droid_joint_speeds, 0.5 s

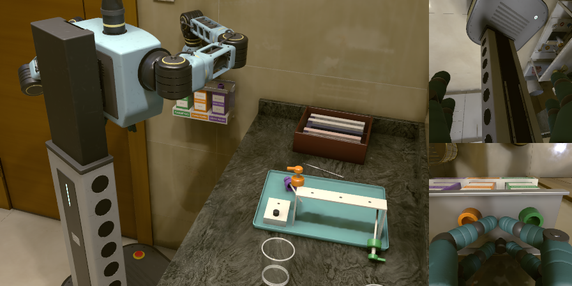R joints 89 -6 -88 72 -95 89 139, 450 121 944, 8 4 -100, -48 88 0, 1, tips 19 -11 128, 19 6 125, -19 13 130, -19 -13 130. L joints -40 40 10 137 -112 106 -31, 155 229 790, -41 -39 -82, 54 -83 13, 112, tips 19 66 131, 19 -66 131, -19 -66 131, -19 66 131. Torso joints 668. Base. Camera -650 -1152 1644, 59 63 -51, 73 -68 1

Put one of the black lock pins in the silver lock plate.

[0.06, 0.00, 0.05, 0.00, 0.04, 0.05, 0.00, 0.79, 0.000, -0.005, 0.004, 0.000, 0.011, 0.007, 0.000, 0.019, 0.006, 0.000, -0.019, 0.006, 0.00, 0.00, 0.00, 0.00, 0.00, 0.00, 0.00, 0.00, 0.000, 0.000, 0.000, 0.000, 0.000, 0.000, 0.000, 0.000, 0.000, 0.000, 0.000, 0.000, 0.000, 0.000, 0.000, 0.000]
